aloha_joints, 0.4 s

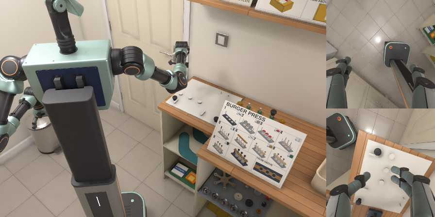R joints 23 39 74 36 -100 11, 502 -516 174, -1 0 -100, 93 -36 -1, 45, tips 0 -31 145, 12 31 147, -12 31 146. L joints -39 26 138 20 -96 109, 216 280 127, 0 0 -100, 0 -100 0, 126, tips 0 75 145, 12 -74 147, -12 -74 147. Torso joints 931. Base. Camera -924 -302 1203, 75 -5 -66, -9 -100 -3
[-0.685, 0.446, 2.414, 0.341, -1.668, 1.899, 1.00, 0.000, 0.075, 0.145, 0.012, -0.074, 0.147, -0.012, -0.074, 0.147, 0.395, 0.680, 1.285, 0.624, -1.742, 0.190, 0.36, 0.000, -0.031, 0.145, 0.012, 0.031, 0.147, -0.012, 0.031, 0.146, 0.931, 0.000, 0.000, 0.000]

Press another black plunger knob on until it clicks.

[-0.684, 0.444, 2.414, 0.341, -1.670, 1.898, 1.00, 0.000, 0.075, 0.145, 0.012, -0.074, 0.147, -0.012, -0.074, 0.147, 0.366, 0.594, 1.220, 0.543, -1.641, 0.282, 0.36, 0.000, -0.032, 0.145, 0.012, 0.031, 0.147, -0.012, 0.031, 0.146, 0.931, 0.000, 0.000, 0.000]
